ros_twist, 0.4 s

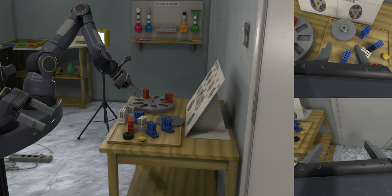R 374 -306 248, 82 27 -50, 31 -95 0, 110. L 479 312 153, 70 19 -69, 26 -97 0, 58. Base. Camera 879 -1098 591, -24 92 -30, 97 25 0

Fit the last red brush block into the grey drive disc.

right_twist: {linear: {x: 0.000, y: -0.001, z: 0.000}, angular: {x: 0.00, y: 0.00, z: 0.00}}
right_gripper: {position: 0.110}
left_twist: {linear: {x: -0.043, y: -0.214, z: -0.023}, angular: {x: 0.02, y: -0.04, z: 0.09}}
left_gripper: {position: 0.058}
cmd_vel: {linear: {x: 0.000, y: 0.000}, angular: {z: 0.000}}
